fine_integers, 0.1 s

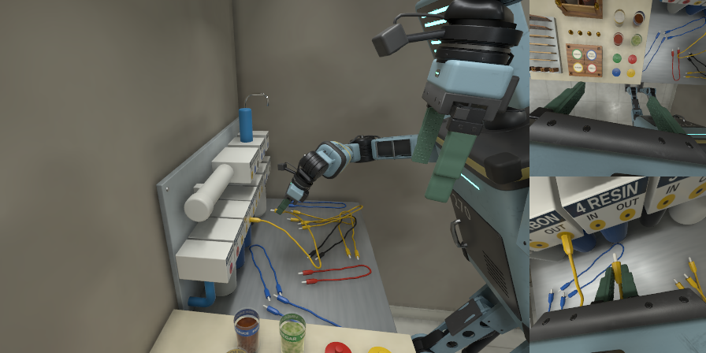R 597 -237 184, 54 -5 -84, -8 -100 1, 14. L 355 331 561, 13 -2 -99, -17 -99 0, 110. Base. Camera 496 689 693, 15 -91 -38, -99 -15 -3
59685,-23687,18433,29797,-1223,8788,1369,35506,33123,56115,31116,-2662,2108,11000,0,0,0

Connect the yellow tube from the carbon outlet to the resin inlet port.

62552,-22535,18835,30144,43,8848,45,35528,33123,56108,31114,-2662,2106,11000,22,0,2
